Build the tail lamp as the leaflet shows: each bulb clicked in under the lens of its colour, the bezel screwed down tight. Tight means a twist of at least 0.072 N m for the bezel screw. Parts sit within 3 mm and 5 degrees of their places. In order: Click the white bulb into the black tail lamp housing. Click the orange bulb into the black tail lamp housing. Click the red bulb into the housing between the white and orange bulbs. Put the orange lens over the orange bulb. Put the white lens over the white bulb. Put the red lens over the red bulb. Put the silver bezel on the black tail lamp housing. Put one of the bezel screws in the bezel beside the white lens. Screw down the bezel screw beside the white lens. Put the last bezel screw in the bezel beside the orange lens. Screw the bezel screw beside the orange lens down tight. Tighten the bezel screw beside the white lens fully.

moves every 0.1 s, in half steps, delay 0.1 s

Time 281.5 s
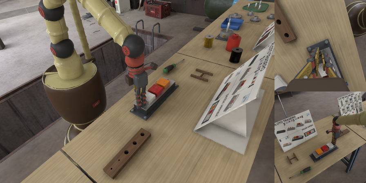C540 R493643396501600500454501589007e423521456

R499500504501560498500
R499500504501560498500
R499500504501560498500
R499500504500558500500
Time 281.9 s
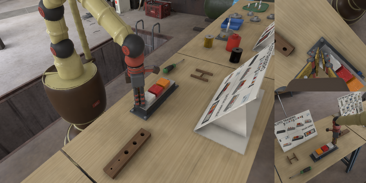C540 R493643397501600500493500600007e423521456

R499500504500560500500
R499500502501560498500
R501500502501558498500
R502500501500542500500
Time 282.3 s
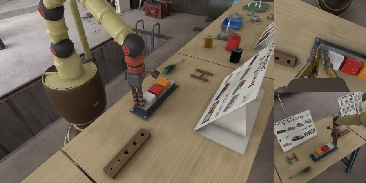C540 R493643398501600500532500595007e423521457

hold
hold
R501500498499502498500
hold
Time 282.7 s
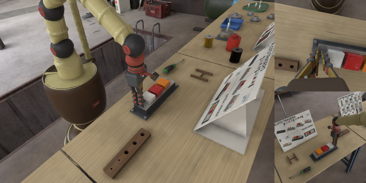C540 R493643398500600500544500590007e423521457

hold
R498498499500500500500
hold
hold
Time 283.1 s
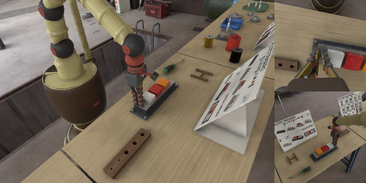C540 R493643398500600500544500590007e423521457

hold
R498496501500500500500
hold
hold
hold
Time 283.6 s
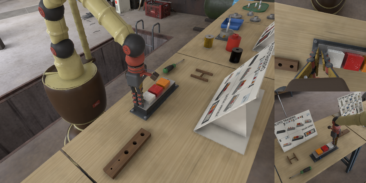C540 R493643398500600500544500590007e423521457

hold
R498496499500500500514
R498496499500500500505
hold
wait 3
